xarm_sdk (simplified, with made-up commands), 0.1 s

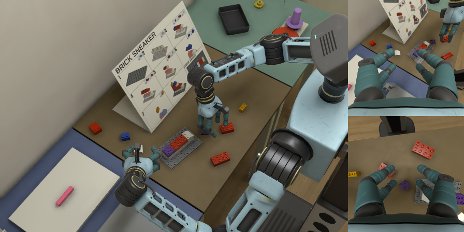R 361 54 87, -36 5 -93, 11 99 1, 44, tips 19 -30 131, 19 31 131, -19 31 131, -19 -30 131. L 457 337 209, 41 -71 -57, -86 -50 1, 44, tips 19 30 131, 19 -30 131, -19 -31 131, -19 30 131. Base. Camera -39 832 1446, 34 -45 -83, -82 -58 -2
right.set_servo_cartesian([360.7, 54.0, 87.2, 179.5, -21.3, 173.8])
right.set_gripper_position(339)
right.move_thumb(18.6, -30.0, 131.2)
right.move_index(18.6, 30.6, 131.2)
right.move_middle(-18.6, 30.6, 130.8)
right.move_ring(-18.6, -29.5, 130.7)
left.set_servo_cartesian([457.1, 337.5, 208.9, 179.3, -55.1, -59.2])
left.set_gripper_position(338)
left.move_thumb(18.6, 30.1, 131.2)
left.move_index(18.6, -30.5, 131.3)
left.move_middle(-18.6, -30.6, 131.3)
left.move_ring(-18.6, 30.4, 131.3)
base.move(0.0, 0.0, 0.0)

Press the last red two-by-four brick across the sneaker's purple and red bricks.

right.set_servo_cartesian([352.0, 48.4, 88.0, 179.6, -24.9, 162.2])
right.set_gripper_position(337)
right.move_thumb(18.6, -30.3, 131.2)
right.move_index(18.6, 31.1, 130.8)
right.move_middle(-18.6, 30.5, 130.8)
right.move_ring(-18.6, -30.4, 131.1)
left.set_servo_cartesian([457.2, 337.6, 208.7, 179.4, -55.1, -59.2])
left.set_gripper_position(339)
left.move_thumb(18.6, 29.9, 131.2)
left.move_index(18.6, -31.3, 130.9)
left.move_middle(-18.6, -30.2, 131.2)
left.move_ring(-18.6, 30.4, 131.2)
